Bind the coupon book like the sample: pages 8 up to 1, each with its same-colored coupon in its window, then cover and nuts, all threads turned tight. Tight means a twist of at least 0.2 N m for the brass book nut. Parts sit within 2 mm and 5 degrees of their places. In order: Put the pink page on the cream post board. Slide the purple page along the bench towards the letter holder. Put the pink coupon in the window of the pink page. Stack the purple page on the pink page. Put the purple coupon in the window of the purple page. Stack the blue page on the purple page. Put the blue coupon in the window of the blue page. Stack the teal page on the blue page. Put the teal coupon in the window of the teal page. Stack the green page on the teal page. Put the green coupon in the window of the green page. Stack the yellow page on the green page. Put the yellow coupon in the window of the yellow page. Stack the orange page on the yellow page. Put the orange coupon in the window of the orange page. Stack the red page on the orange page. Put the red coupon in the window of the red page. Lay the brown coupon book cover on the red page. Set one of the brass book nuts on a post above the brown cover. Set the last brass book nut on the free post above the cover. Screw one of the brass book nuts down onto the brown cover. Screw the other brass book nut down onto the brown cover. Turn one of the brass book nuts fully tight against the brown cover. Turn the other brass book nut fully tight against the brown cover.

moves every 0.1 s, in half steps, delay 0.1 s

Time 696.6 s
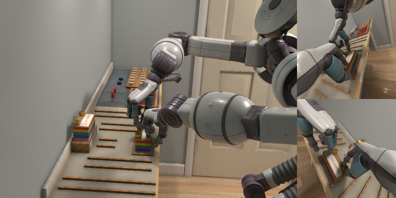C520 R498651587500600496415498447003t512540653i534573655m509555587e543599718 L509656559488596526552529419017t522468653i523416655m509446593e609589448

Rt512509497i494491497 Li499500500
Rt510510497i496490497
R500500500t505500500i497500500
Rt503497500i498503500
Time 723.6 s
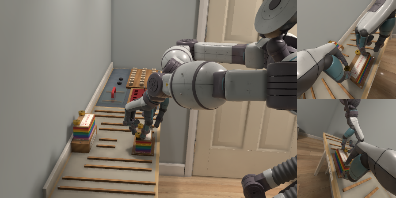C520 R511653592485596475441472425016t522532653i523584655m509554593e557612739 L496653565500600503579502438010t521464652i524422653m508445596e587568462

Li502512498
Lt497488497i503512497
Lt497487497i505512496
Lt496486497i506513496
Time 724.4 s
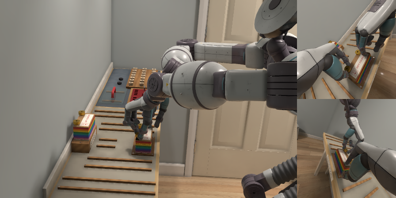C520 R512653592485596475441472425016t522532653i523584655m509554593e557612739 L496653565500600503579502438003t510459653i535427655m508445597e587568462

Lt496497500i503503500
Lt495501500i504500500
Li504498500
Lt500505500i500495500
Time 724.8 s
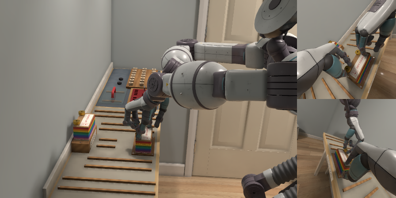C520 R512653592485596475441472425016t522532653i523584655m509554593e557612739 L496653565500600503579502438000t504456653i540429654m508445597e587568462

Lt507509500i493492500
Ri500498499 Lt514510500i487491500
Lt516508500i485493500
Lt511502499i490499499
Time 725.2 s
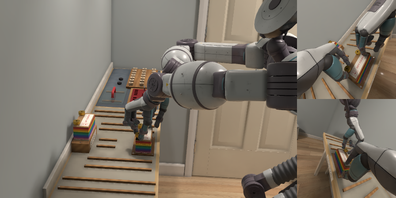C520 R511653592485596475441472425016t522532653i523584655m509554593e557612739 L496653565500600503579502438012t513465653i532420655m508445597e587568462

Lt506494499i495507499
Lt503488498i500513498
Lt499487498i501513498
Li502512497
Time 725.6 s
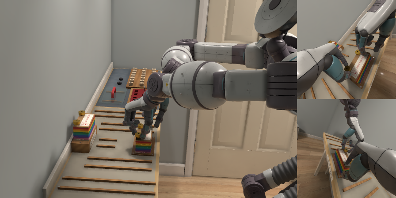C520 R511653592485596476441472425016t522532653i523584654m509554593e557612739 L496653565500600503579502438009t521463652i524423654m508445597e587568462

Lt498488498i503511497
Lt497488497i504512496
Lt496487497i505512496
Lt496486497i505513496
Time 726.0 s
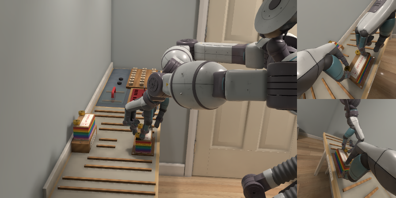C520 R511653592485596476441472425016t522532653i523584654m509554593e557612739 L496653565500600503579502438008t517462653i528424654m508445597e587568462

Lt497485498i505514497
Lt498484498i503514497
Ri500497500 Lt500485498i502514496
Lt495496500i503504499
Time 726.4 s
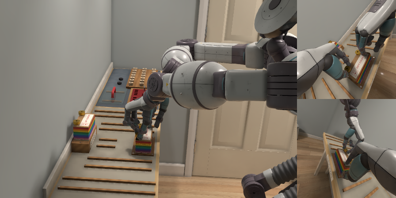C520 R511653592485596476441472425016t522532653i523584654m509554593e557612739 L496652565500600503579502438001t509457653i536428655m508445597e587568462

Lt496499500i504501500
Lt495502500i504499500
Lt498503500i502497500
Lt504507500i496493500
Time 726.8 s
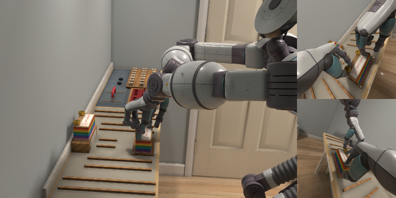C520 R511653592485596476441472425016t522532653i523584655m509554593e557612739 L496653565500600503579502438000t504457653i541429655m508445597e587568462

Ri500498500 Lt511509500i489491500
Lt516509500i485492500
Lt513505500i488497500
Lt508497499i493504499
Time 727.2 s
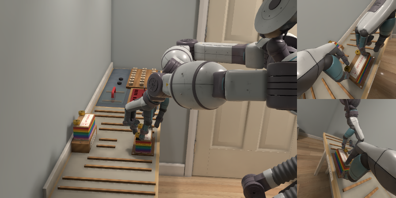C520 R512653592485596476441472425016t522532653i523584655m509554593e557612739 L496653565500600503579502438015t518466653i526419655m508445597e587568462

Lt504490498i498511498
Lt502486497i500513497
Lt499488497i502512497
Lt498489498i503511497
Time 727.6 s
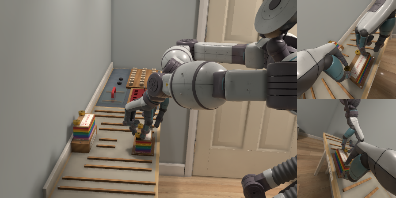C520 R511653592485596475441472425016t522532653i523584655m509554593e557612739 L496653565500600503579502438009t521463652i524423654m508445597e587568462

Lt497488498i504511497
Lt497487498i505512497
Lt496486498i505513497
Lt496485497i505514496
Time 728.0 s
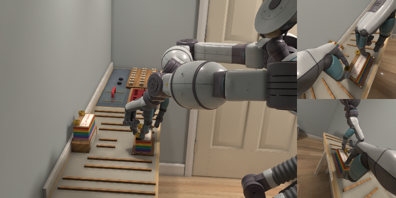C520 R512653592485596476441472425016t522532653i523584655m509554593e557612739 L496653565500600503579502438007t516462653i529424655m508445597e587568462

Lt497484497i503514496
Li502515496
Lt501486498
Lt496498500i503503500
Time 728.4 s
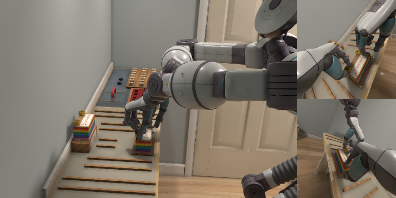C520 R512653592485596476441472425016t522532653i523584655m509554593e557612739 L496653565500600503579502438000t508456652i537429655m508445597e587568462

Lt495501500i505499500
Ri501497500 Lt496502500i504498500
Lt501506500i499495499
Lt509509500i492492500
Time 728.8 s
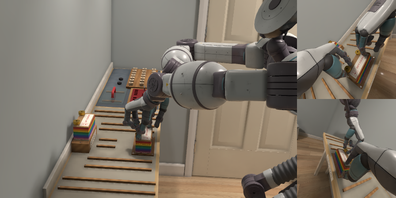C520 R511653592485596475441472425016t522532653i523584655m509554593e557612739 L496653565500600503579502438002t504458653i541427654m508445597e587568462

L500502500t515510500i486491500
Lt515507500i486493500
Ri500498500 Lt510500499i491501499
Lt505492499i496508499
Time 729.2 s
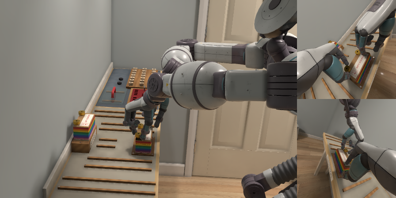C520 R511653592485596475441472425016t522532653i523584655m509554593e557612739 L496653565500600503579502438015t519467653i526418654m508445597e587568462

Lt503487498i500513498
Lt499488498i501513498
Ri500498499 Li502512497
Lt497488498i503512497
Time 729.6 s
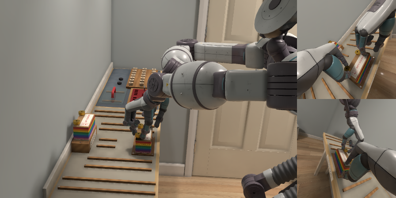C520 R511653592485596475441472425016t522532653i523584655m509554593e557612739 L496653565500600503579502438009t520463653i524423655m508445597e587568462

Lt497488497i505512496
Lt496486497i506512496
Lt496485497i506513496
Lt497484498i504514497
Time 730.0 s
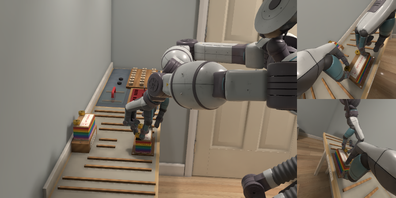C520 R511653592485596476441472425016t522532653i523584655m509554593e557612739 L496653565500600503579502438006t514461653i531425654m508445597e587568461

Lt498484498i502514497
Li500514496
Lt496497500i503503500
Lt495500500i504500500
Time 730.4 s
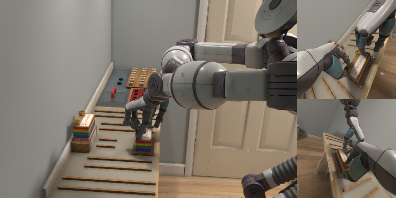C520 R511653592485596476441472425016t522532653i523584655m509554593e557612739 L496653565500600503579502438000t507456653i537429655m508445597e587568461

Lt495502500i504499500
Lt499504500i501496499
Lt506508500i495493500
Lt513509500i488491500
